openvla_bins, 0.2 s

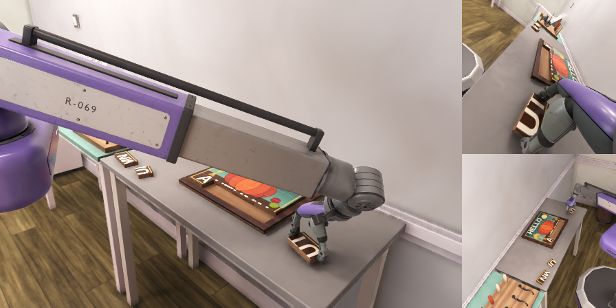R 178 210 782, -2 92 40, -46 -36 81, 81, tips 15 -2 122, 23 95 122, 7 94 123, -8 29 69, -17 30 59. Base. Camera 1258, 2 -92 -40

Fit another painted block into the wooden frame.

125 110 126 128 140 134 182 128 128 128 128 128 128 128 128 128 128 128 127 128 128 127 128 128 128
